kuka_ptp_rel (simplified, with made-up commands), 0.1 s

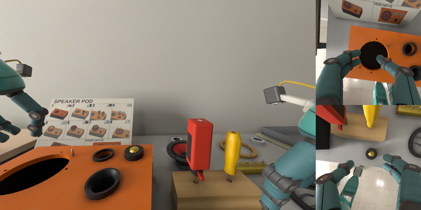R joints 67 65 -52 141 -105 92 -21, 341 -164 155, 23 8 -97, 31 -95 0, 65, tips 0 -42 145, 12 40 147, -12 41 147. L joints 67 94 -51 133 -96 81 -19, 387 325 205, 29 7 -95, 22 -97 0, 35, tips 0 27 146, 12 -25 147, -12 -25 147. Torso joints 480. Base. Camera 200 9 294, 98 9 -15, 10 -100 0

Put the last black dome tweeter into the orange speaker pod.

R: PTP_REL {A1 -2.11, A2 -0.59, A3 -0.76, A4 -0.38, A5 -2.90, A6 -0.18, A7 -0.28}
R: GRIP(65.5)
L: PTP_REL {A1 0.08, A2 0.08, A3 0.08, A4 0.09, A5 0.06, A6 0.04, A7 0.05}
L: GRIP(34.3)
